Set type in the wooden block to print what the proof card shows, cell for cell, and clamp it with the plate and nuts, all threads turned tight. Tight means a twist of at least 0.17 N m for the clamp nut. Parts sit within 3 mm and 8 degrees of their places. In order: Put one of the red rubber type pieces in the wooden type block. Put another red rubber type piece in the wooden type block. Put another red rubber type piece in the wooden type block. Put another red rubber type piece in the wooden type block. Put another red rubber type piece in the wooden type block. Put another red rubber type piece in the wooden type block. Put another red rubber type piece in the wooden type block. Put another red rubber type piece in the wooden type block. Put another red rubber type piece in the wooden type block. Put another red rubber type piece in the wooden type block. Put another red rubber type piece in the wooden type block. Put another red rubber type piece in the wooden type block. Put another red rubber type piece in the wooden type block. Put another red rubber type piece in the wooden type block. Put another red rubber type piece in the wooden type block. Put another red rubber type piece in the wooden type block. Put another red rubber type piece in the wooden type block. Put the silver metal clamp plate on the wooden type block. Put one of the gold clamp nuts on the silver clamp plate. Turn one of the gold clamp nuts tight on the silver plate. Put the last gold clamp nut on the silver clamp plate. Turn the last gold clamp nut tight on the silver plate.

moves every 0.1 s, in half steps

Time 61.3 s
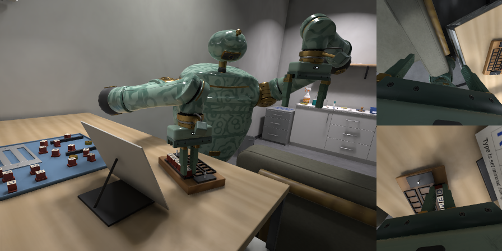C514 R505568380503600497412501452018e443528417 L591524411500600501402500481110e642483460

R502500500500500500508
hold
hold
R498496502
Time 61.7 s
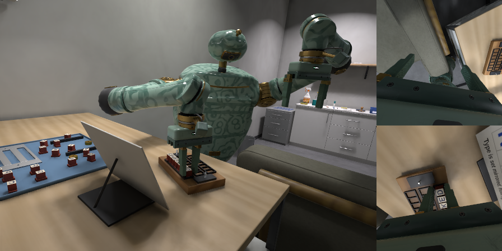C514 R505568380503600497412501452025e443528417 L591524411500600501402500481110e642483460

R498480502
R491464505500504500500
R461462518500524500500
R426472535500546500500
